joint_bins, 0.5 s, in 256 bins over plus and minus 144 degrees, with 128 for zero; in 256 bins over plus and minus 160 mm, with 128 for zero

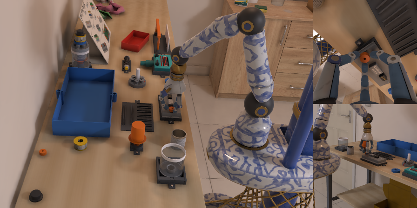R joints 5 12 -24 127 7 42 32, 372 -153 62, 0 0 -100, 41 -91 0, 31, tips 0 -24 146, 20 12 146, -20 11 147. Torso joints 445. Base. Camera 574 1213 994, -8 -83 -56, -100 3 9

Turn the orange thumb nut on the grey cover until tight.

136 127 137 128 125 128 74 56 128 128 128 128 128 128 128 128 128 128 128 128 128
